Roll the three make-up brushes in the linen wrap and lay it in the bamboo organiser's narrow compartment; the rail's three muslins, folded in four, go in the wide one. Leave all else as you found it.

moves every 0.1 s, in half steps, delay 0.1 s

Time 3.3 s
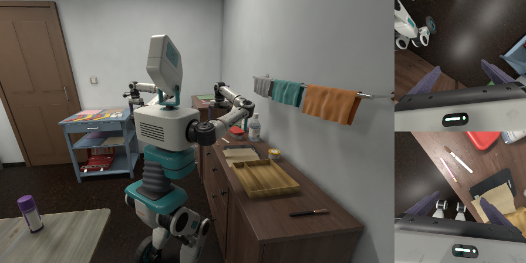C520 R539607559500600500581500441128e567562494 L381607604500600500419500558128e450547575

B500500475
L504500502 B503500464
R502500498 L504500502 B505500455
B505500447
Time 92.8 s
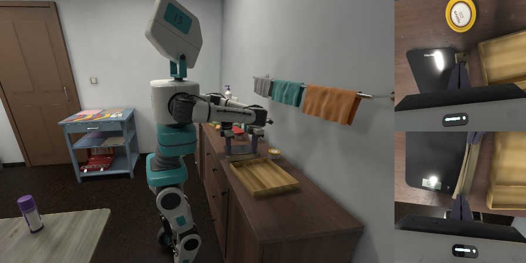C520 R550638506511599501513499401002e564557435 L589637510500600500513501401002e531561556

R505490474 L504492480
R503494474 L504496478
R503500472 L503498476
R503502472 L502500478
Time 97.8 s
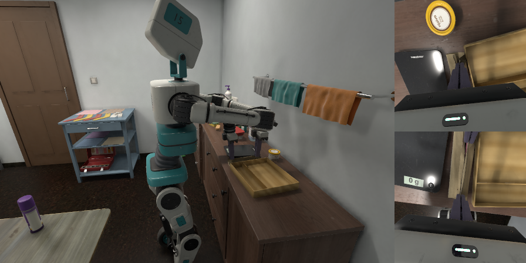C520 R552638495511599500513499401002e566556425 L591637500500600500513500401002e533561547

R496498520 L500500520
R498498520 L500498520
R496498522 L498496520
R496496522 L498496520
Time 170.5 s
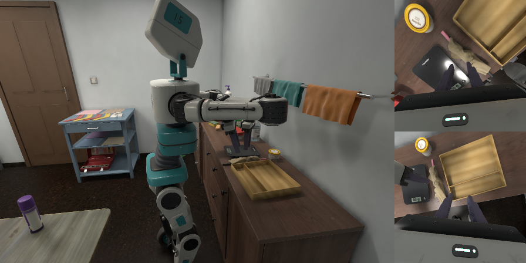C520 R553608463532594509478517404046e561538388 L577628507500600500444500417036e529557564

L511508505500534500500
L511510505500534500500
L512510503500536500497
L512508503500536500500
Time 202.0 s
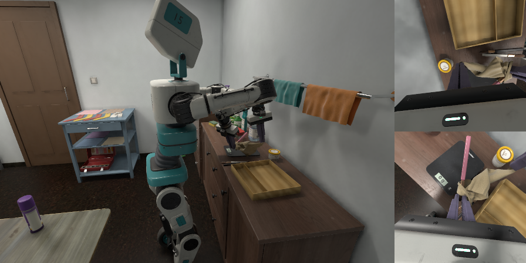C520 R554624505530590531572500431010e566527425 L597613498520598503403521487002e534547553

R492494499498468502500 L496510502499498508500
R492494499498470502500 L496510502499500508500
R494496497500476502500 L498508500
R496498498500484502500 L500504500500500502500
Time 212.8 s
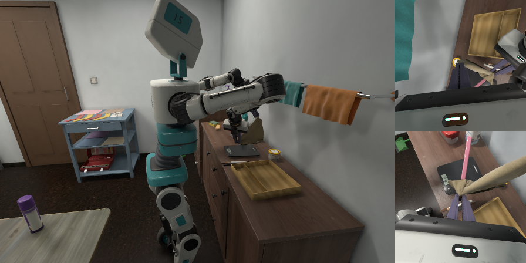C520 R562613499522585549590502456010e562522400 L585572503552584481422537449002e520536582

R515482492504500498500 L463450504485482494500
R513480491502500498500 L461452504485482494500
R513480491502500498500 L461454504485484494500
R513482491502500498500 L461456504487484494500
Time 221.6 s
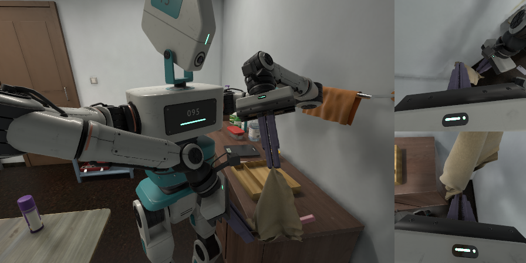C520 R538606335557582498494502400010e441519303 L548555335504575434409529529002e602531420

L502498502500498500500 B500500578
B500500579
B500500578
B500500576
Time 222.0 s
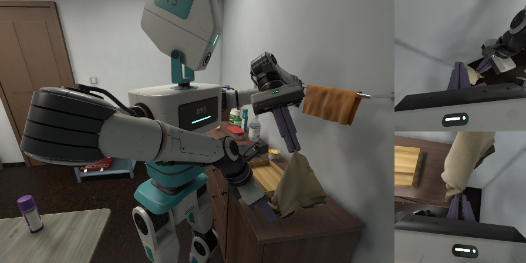C520 R558606353556582512518502402010e471519298 L567555355520575437405529505002e599531451

B500500573
B500500569
B500500564
B500500558
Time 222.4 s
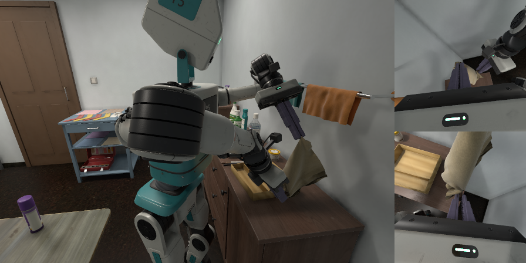C520 R571606372552582524539502408010e498519299 L580555376533575443406529484002e590531477

L500500498 B500500551
B500500543
L498500498 B500500534
B500500526
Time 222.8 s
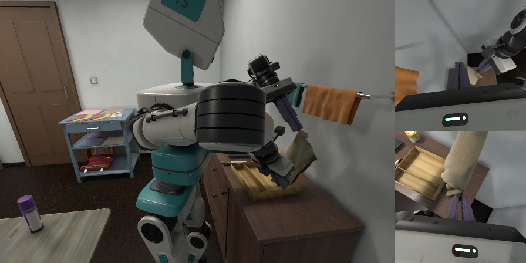C520 R577606386548582531551502414010e515519303 L585555391540575448409529471002e582531492

B500500517
R498500498 L500500498 B500500508
hold
hold
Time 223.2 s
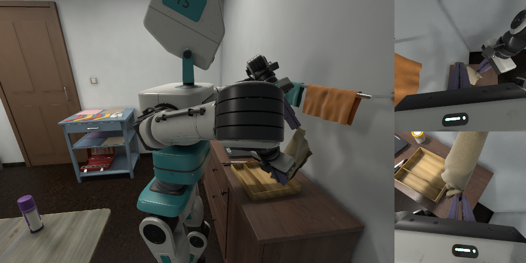C520 R578606389547582532554502416010e519519304 L586555394542575450410529468002e580530495

hold
L500500500500502500500
hold
hold
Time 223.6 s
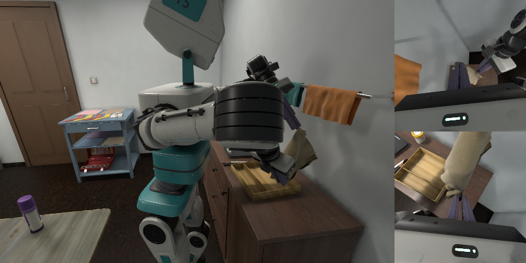C520 R578606389547582532554502416010e519519304 L586555394542575449409529469002e580531495

hold
hold
hold
hold
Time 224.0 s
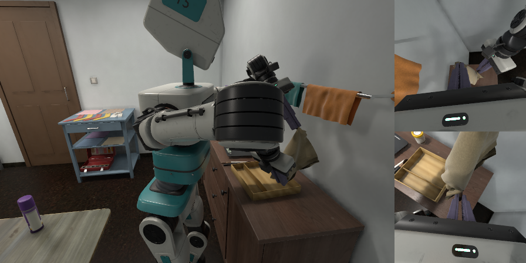C520 R578606389547582532554502416010e519519304 L586555394542575449409529469002e580531495

hold
hold
hold
hold
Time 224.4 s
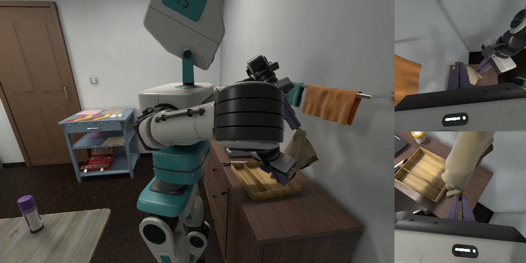C520 R578606389547582532554502416010e519519304 L586555394542575449409529469002e580531495

hold
hold
hold
hold
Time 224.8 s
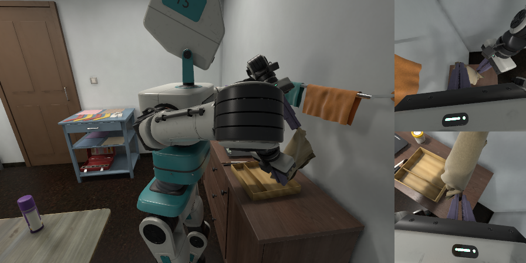C520 R578606389547582532554502416010e519519304 L586555394542575449409529469002e580531495

hold
hold
L498494498
L496488498
L496484498
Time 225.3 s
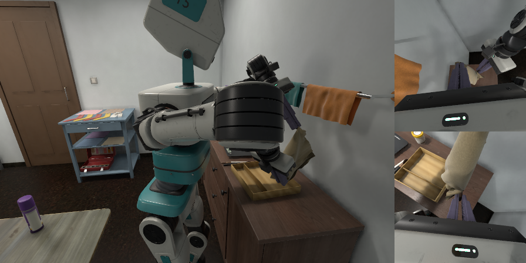C520 R578606389547582532554502416010e519519304 L586554394542575449409529469002e580530494

R500500500500500500520 L496482498
L496484498
L496488498
hold
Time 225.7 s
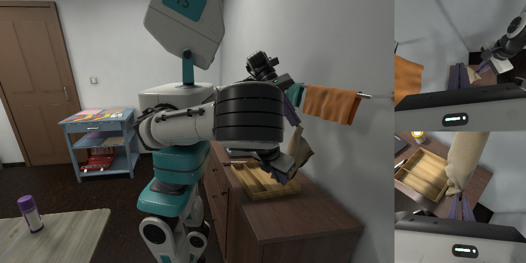C520 R578605389547582532554502416019e519519304 L585551393542575449409529469002e580528493

R498498500500500500506 L500500500
R489480493
R479462486502502500504
R478466483508508505500
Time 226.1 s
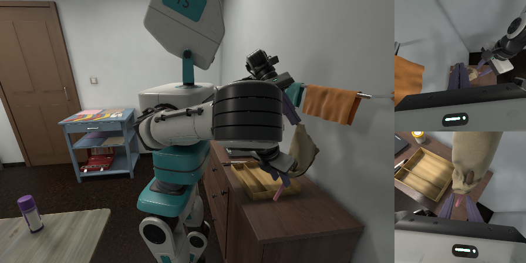C520 R577602387547582532554502416040e515517302 L585550393542575449409529469002e580528493

R482480482513516511500
R488492481517522514500
R492500483520524516500
R494506483522526517500
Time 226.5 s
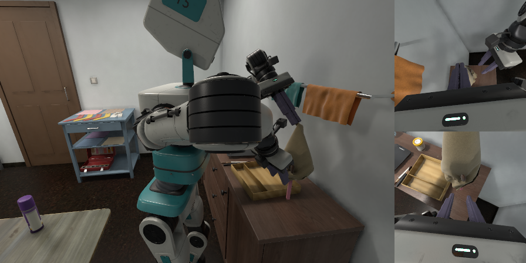C520 R573599383545582535542515410040e508518297 L585550393542575449409529469002e580528493

R496508483520526516500
R496508483520526516500
R496506483520526516500
R496508483521526514500e475512485
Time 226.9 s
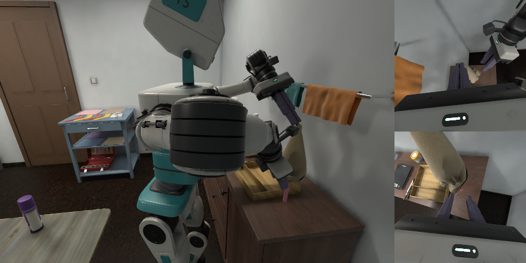C520 R572600380542581540520534408040e502523293 L585550393542575449409529469002e580528493

R498508484521526514500
R498508484520524516500
R498510486520524516500
R500510486520526516500
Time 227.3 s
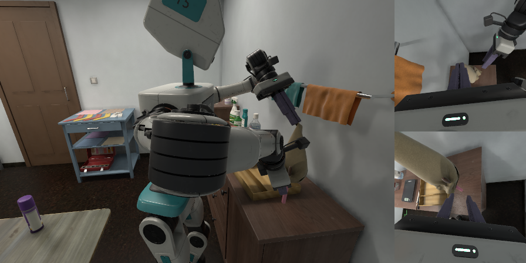C520 R571602376541580545497550413040e497526290 L585550393542575449409529469002e580528493

R499510488522526517500
R501508488520524516500
R501510488520524518500
R503510490520522520500
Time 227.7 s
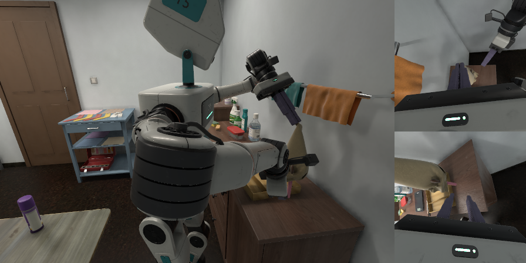C520 R571604373540577549474561425040e494530288 L585550393542575449409529469002e580528493

R505510492519518524500
R509508493519516526500
R511510493517516526500
R513510493517516526500
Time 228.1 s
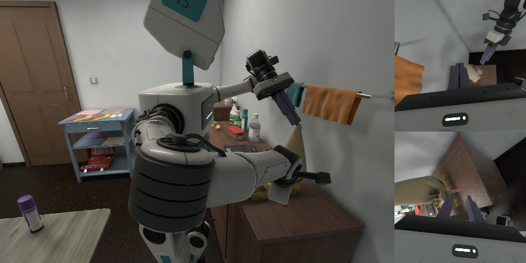C520 R573606371533576556452564441040e495533288 L585550393542575449410529469002e580528493

R515510494519516526500
R517512494519516526500e518514504
R517512494519516526500e521514506
R519512496519516526500e521518506
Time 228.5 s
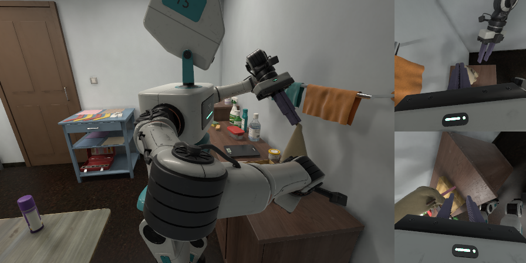C520 R576609370525574563432560457040e500536289 L585550393542575449410529469002e580528493

R519514496519516526500e519518506
R516514498517518526500
R516512500517518526500
R516512500517516526500
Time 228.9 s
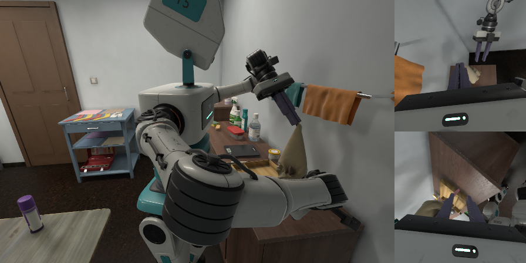C520 R580612369519568571416549475040e504541291 L585551393542575449409529469002e580528493

R516514502517516528500
R516516504517514530500
R515516508515514530500
R515516510513514530500
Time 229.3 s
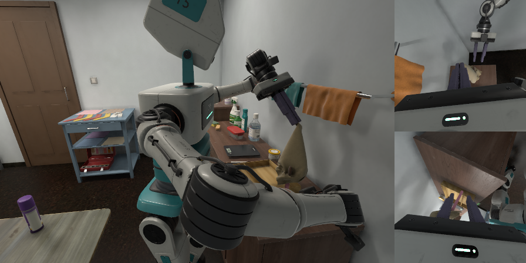C520 R584615370512562577405530491040e510546294 L585550393542575449410529469002e580528493

R515516512513512530500
R511512509509510523500
R507508507506508515500
hold
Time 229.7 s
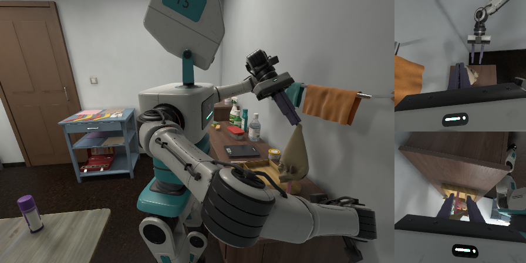C520 R586618372507557582401511501040e516549298 L585551393542575449409529469002e580528493

hold
hold
hold
hold
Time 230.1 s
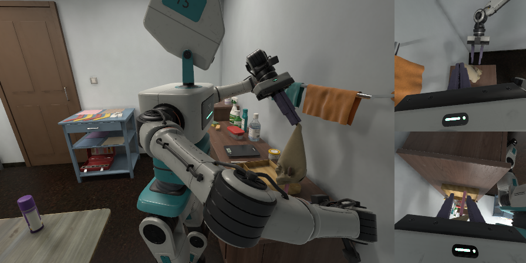C520 R587618372507557582401510502040e516549298 L585550393542575449409529469002e580528493

hold
hold
hold
hold
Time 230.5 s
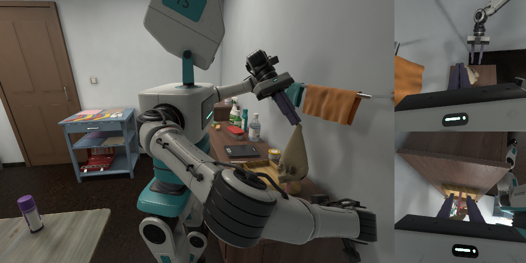C520 R587618372507557582401510502040e516549298 L585550393542575449409529469002e580528493

hold
hold
hold
hold
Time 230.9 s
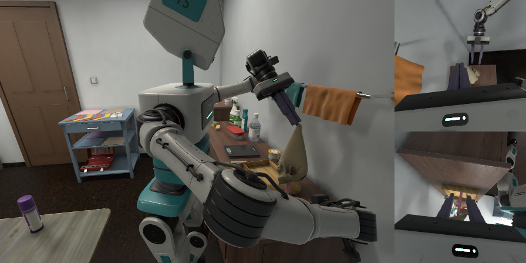C520 R587618372507557582401510502040e516549298 L585550393542575449409529469002e580528493

hold
hold
hold
hold
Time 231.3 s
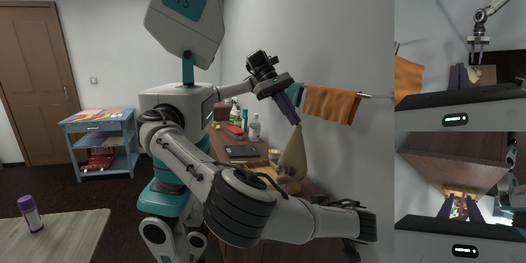C520 R587618372507557582401510502040e516549298 L585550393542575449409529469002e580528493

hold
hold
hold
hold
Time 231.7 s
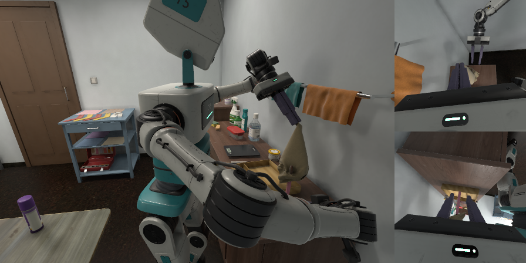C520 R587618372507557582401510502040e516549298 L585550393542575449409529469002e580528493

hold
hold
hold
hold
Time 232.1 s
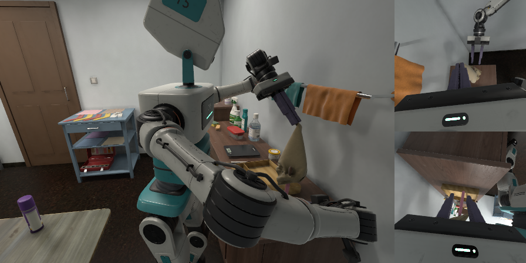C520 R587618372507557582401510502040e516549298 L585550393542575449409529469002e580528493

hold
hold
hold
hold
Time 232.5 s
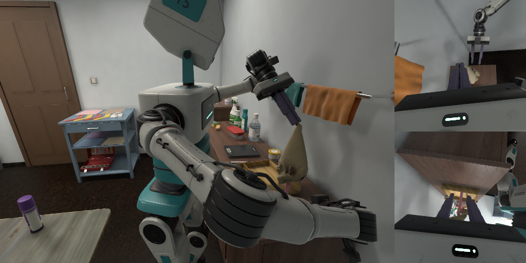C520 R587618372507557582401510502040e516549298 L585550393542575449409529469002e580528493

hold
hold
hold
hold
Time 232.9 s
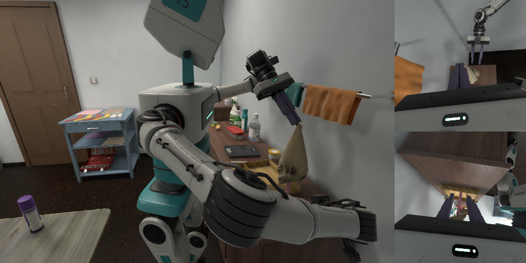C520 R587618372507557582401510502040e516549298 L585550393542575449409529469002e580528493

hold
hold
hold
hold
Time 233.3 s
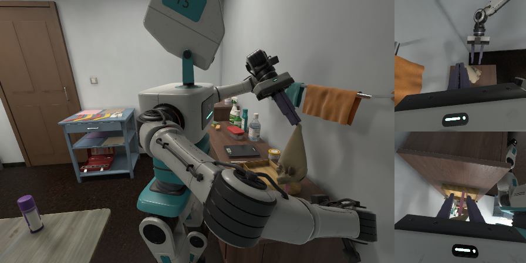C520 R587618372507557582401510502040e516549298 L585550393542575449409529469002e580528493

hold
hold
hold
hold
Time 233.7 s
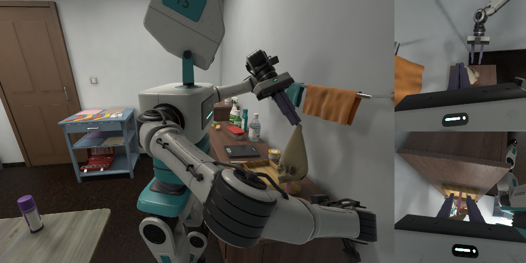C520 R587618372507557582401510502040e516549298 L585550393542575449409529469002e580528493

hold
hold
hold
hold
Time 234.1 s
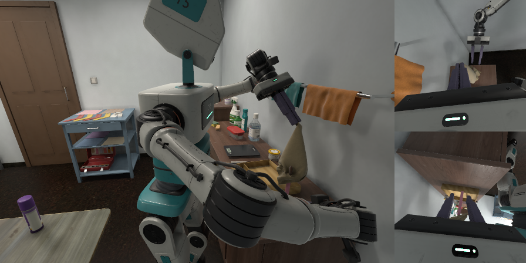C520 R587618372507557582401510502040e516549298 L585550393542575449409529469002e580528493

hold
hold
hold
hold
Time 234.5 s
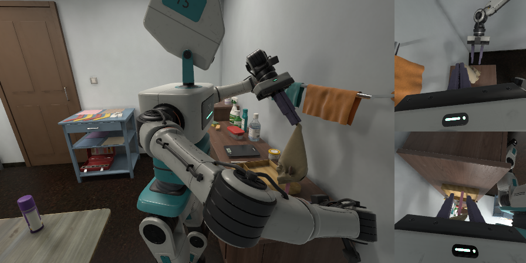C520 R587618372507557582401510502040e516549298 L585550393542575449409529469002e580528493

hold
hold
hold
hold
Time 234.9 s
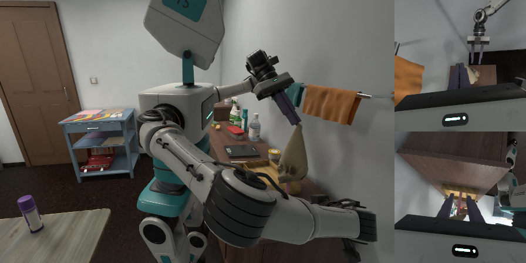C520 R587618372507557582401510502040e516549298 L585550393542575449409529469002e580528493

hold
hold
hold
hold
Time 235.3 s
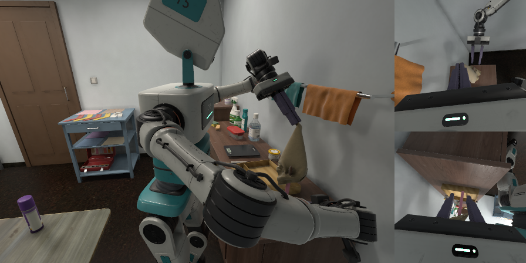C520 R587618372507557582401510502040e516549298 L585550393542575449409529469002e580528493

hold
hold
hold
hold
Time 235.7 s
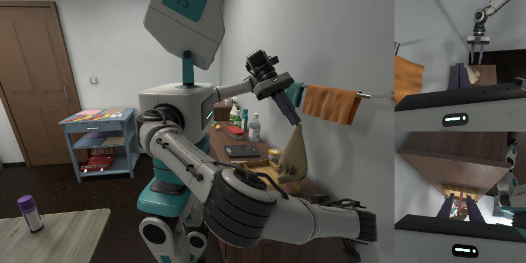C520 R587618372507557582401510502040e516549298 L585550393542575449409529469002e580528493

hold
hold
hold
hold
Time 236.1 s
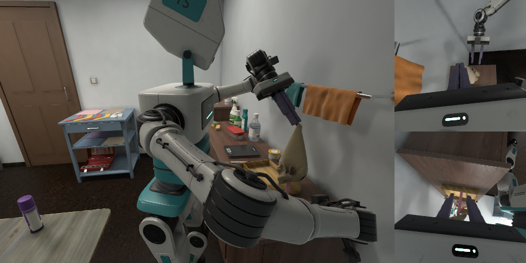C520 R587618372507557582401510502040e516549298 L585550393542575449409529469002e580528493

hold
hold
hold
hold
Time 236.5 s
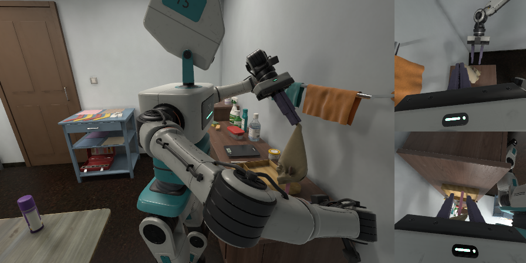C520 R587618372507557582401510502040e516549298 L585550393542575449409529469002e580528493

hold
hold
hold
hold
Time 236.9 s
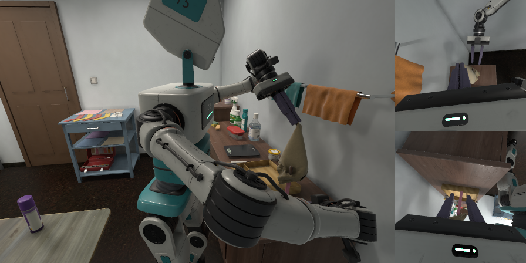C520 R587618372507557582401510502040e516549298 L585550393542575449409529469002e580528493

hold
hold
hold
hold
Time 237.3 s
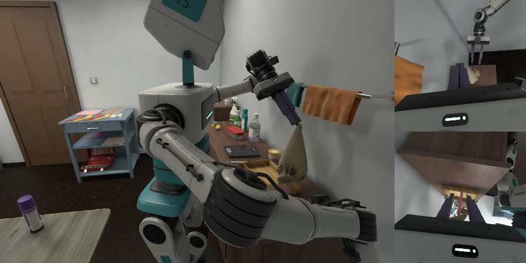C520 R587618372507557582401510502040e516549298 L585550393542575449409529469002e580528493

hold
hold
hold
hold
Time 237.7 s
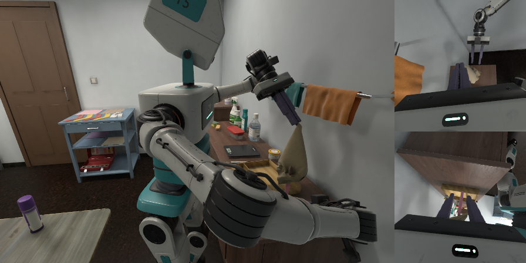C520 R587618372507557582401510502040e516549298 L585550393542575449409529469002e580528493

hold
hold
hold
hold
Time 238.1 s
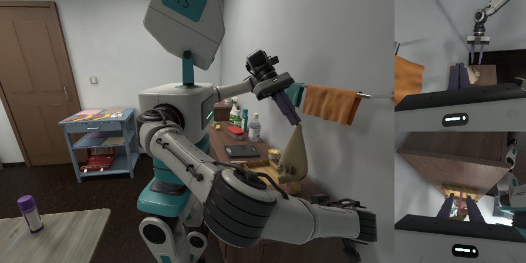C520 R587618372507557582401510502040e516549298 L585550393542575449409529469002e580528493

hold
hold
hold
hold
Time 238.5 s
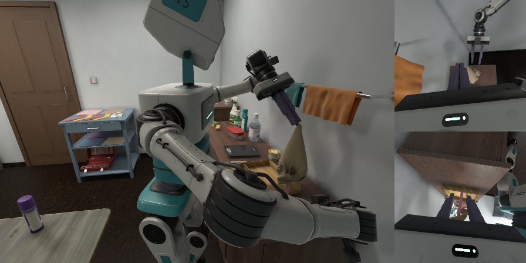C520 R587618372507557582401510502040e516549298 L585550393542575449409529469002e580528493

hold
hold
hold
hold
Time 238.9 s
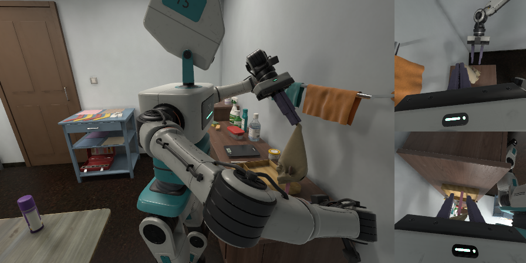C520 R587618372507557582401510502040e516549298 L585550393542575449409529469002e580528493

hold
hold
hold
hold
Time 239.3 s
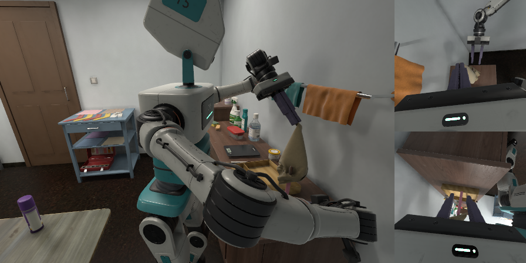C520 R587618372507557582401510502040e516549298 L585550393542575449409529469002e580528493

hold
hold
hold
hold
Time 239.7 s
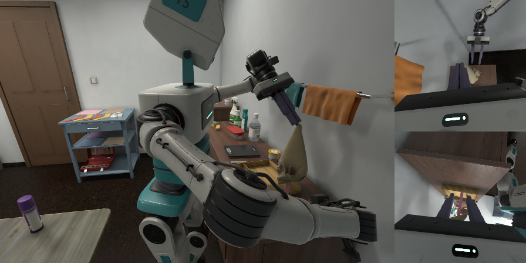C520 R587618372507557582401510502040e516549298 L585550393542575449409529469002e580528493

hold
hold
hold
hold
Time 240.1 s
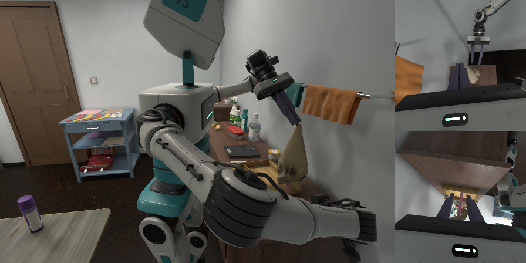C520 R587618372507557582401510502040e516549298 L585550393542575449409529469002e580528493

hold
hold
hold
hold
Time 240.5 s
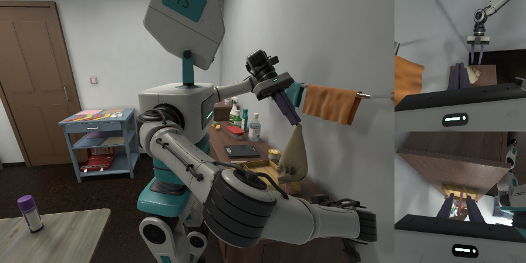C520 R587618372507557582401510502040e516549298 L585550393542575449409529469002e580528493

R499500512502500500500
R498498522504500500500
R494498532506500501500e508502505
R494500538508500501500
